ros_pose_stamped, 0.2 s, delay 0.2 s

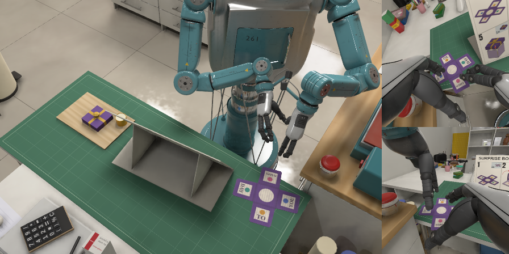R 415 37 913, 48 50 -72, 80 -59 12, 96, tips 15 -12 123, 21 106 124, 4 106 125. L 470 50 936, -29 -10 -95, -94 24 26, 96, tips 15 12 123, 21 -106 124, 4 -106 125. Base. Camera 1199 -264 1916, -62 0 -78, 1 100 -1
right_pose: {position: {x: 0.4147, y: 0.0374, z: 0.9134}, orientation: {x: -0.819, y: -0.438, z: -0.353, w: 0.114}}
right_gripper: {position: 0.0960}
right_thumb: {thumb_x: 0.0151, thumb_y: -0.0121, thumb_z: 0.1231}
right_index: {index_x: 0.0212, index_y: 0.1057, index_z: 0.1242}
right_middle: {middle_x: 0.0041, middle_y: 0.1064, middle_z: 0.1253}
left_pose: {position: {x: 0.4697, y: 0.0505, z: 0.9358}, orientation: {x: 0.614, y: -0.774, z: -0.050, w: 0.144}}
left_gripper: {position: 0.0960}
left_thumb: {thumb_x: 0.0152, thumb_y: 0.0120, thumb_z: 0.1231}
left_index: {index_x: 0.0212, index_y: -0.1056, index_z: 0.1242}
left_middle: {middle_x: 0.0041, middle_y: -0.1062, middle_z: 0.1253}
base: {forward: 0.0000, left: 0.0000, turn_left: 0.000}

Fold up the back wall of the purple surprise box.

right_pose: {position: {x: 0.4142, y: 0.0363, z: 0.9138}, orientation: {x: -0.818, y: -0.438, z: -0.354, w: 0.115}}
right_thumb: {thumb_x: 0.0150, thumb_y: -0.0120, thumb_z: 0.1231}
right_index: {index_x: 0.0212, index_y: 0.1056, index_z: 0.1243}
right_middle: {middle_x: 0.0040, middle_y: 0.1063, middle_z: 0.1253}
left_pose: {position: {x: 0.4694, y: 0.0494, z: 0.9361}, orientation: {x: 0.614, y: -0.774, z: -0.051, w: 0.143}}
base: {forward: 0.0144, left: 0.0014, turn_left: 0.009}
